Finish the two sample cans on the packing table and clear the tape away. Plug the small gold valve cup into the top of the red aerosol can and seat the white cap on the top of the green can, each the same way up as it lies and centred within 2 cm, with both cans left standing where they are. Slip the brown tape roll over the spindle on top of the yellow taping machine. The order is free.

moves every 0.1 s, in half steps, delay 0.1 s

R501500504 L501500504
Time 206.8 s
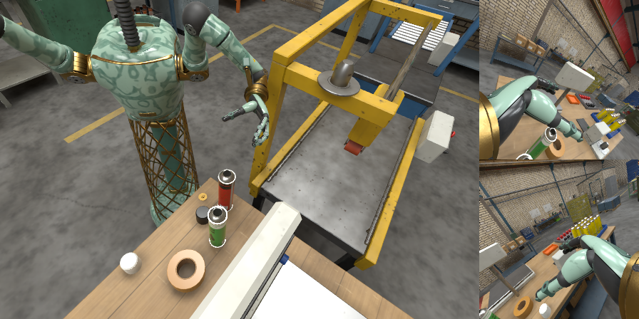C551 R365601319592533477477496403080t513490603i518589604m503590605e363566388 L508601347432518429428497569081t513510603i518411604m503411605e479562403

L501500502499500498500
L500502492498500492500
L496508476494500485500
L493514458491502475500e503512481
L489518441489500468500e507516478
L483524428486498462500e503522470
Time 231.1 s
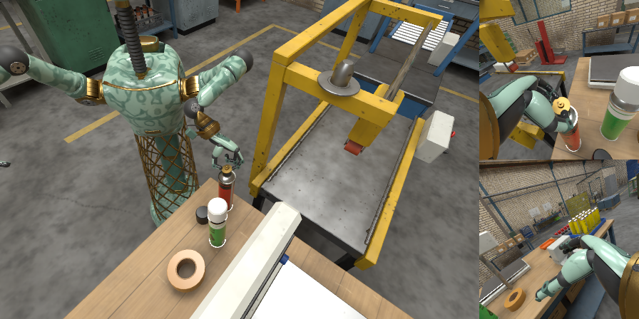C551 R365624319592533477477496403080t513490603i518589604m503590605e363589388 L502645348502585447400500497016t514481591i514442592m505463557e509594414

L501514504
L501512504
L501508504
hold
hold
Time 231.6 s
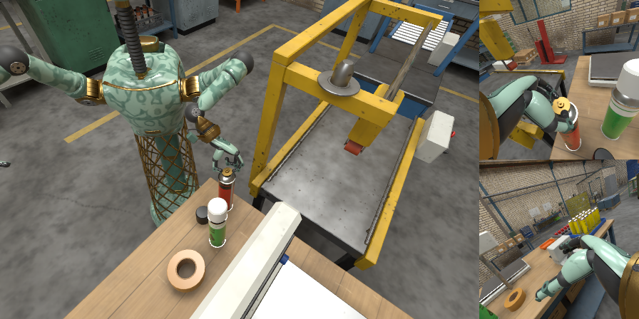C551 R365624319592533477477496403080t513490603i518589604m503590605e363589388 L502648348502585447400500497016t515481591i514442592m505463557e509595413

Lt499499499i500503499
Li500501500
Lt500501500i500499500
Lt500502500i500498500
Lt500504501i500497500
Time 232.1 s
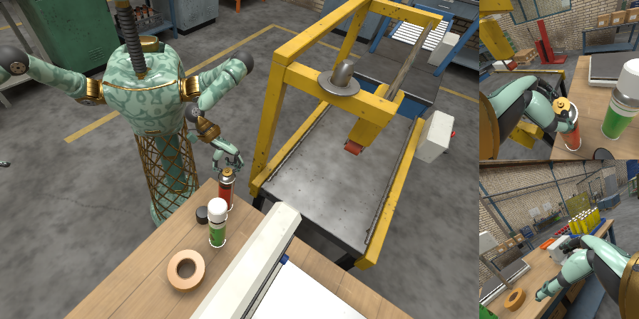C551 R365624319592533477477496403080t513490603i518589604m503590605e363589388 L502648348501585447400500497017t515482591i514441592m505463557e509595413

Lt499505500i499496500
Lt499508500i499491499m500500502
Lt497505500m500500504
Lt499503500m500500504
Lm500500503
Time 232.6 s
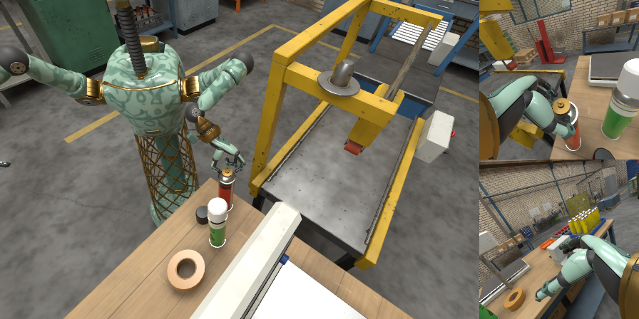C551 R365624319592533477477496403080t513490603i518589604m503590605e363589388 L502648348501585447400500497030t513490591i513432591m505463560e509595413

L501498504m500500502
L500490508
L497480513500502500500
L487474507501508496500
L477474498501516489500
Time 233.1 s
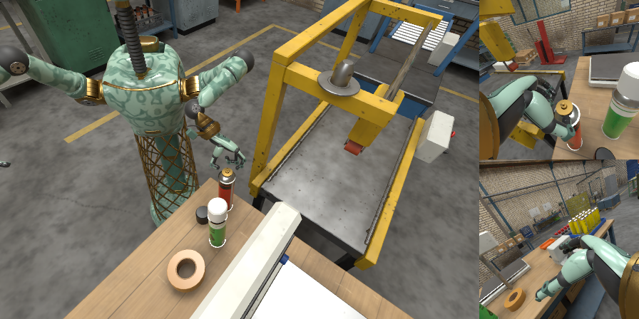C551 R365624319592533478477496403080t513490603i518589604m503590605e363589388 L501645349501585447400500499031t513490591i513431591m505463562e509594415

L465482484502524485500
L456490474502530483500
L454496469501532481500
L458502468501532481500
L463506470502532483500
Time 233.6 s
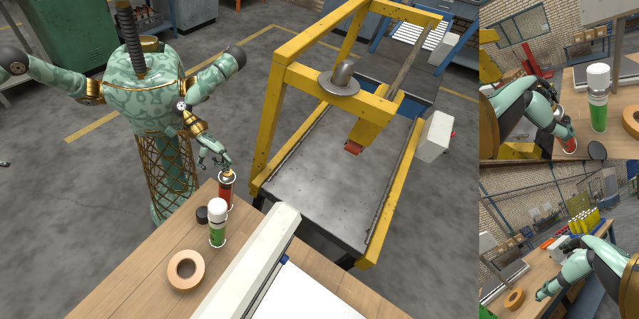C551 R365624319592533477477496403080t513490603i518589604m503590605e363589388 L489642342502586448405518526031t513490591i513431591m505463562e502590410

L466508472502532483500
L468512471501532481500
L471516468501532481500
L473520468501532481500
L475524467501532481500
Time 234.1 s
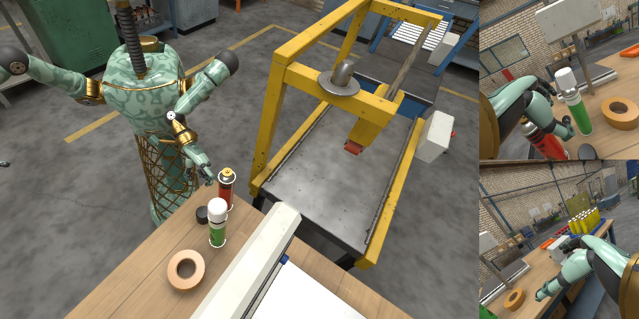C551 R365624319592533477477496403080t513490603i518589604m503590605e363589388 L480646333502586450422533553031t513490591i513431591m505463562e497591403

L477528467502530483500
L481532468502530483500
L485536467501532481500
L487542468501532481500
L491546467501532481500
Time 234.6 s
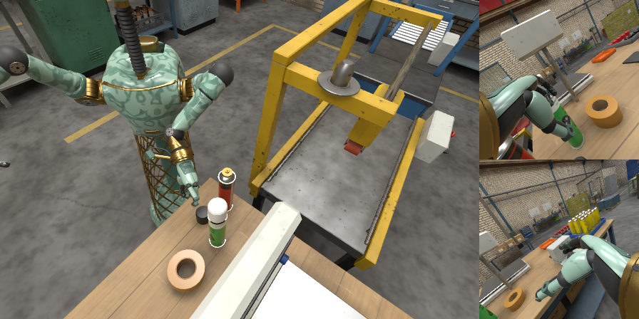C551 R365624319592533477477496403080t513490603i518589604m503590605e363589388 L474655323503587450448544573031t513490591i513431591m505463562e494596395

L495550466501530481500
L499556465501530481500
L499560463501530481500
L499556463500528484500
L498550468500524485500
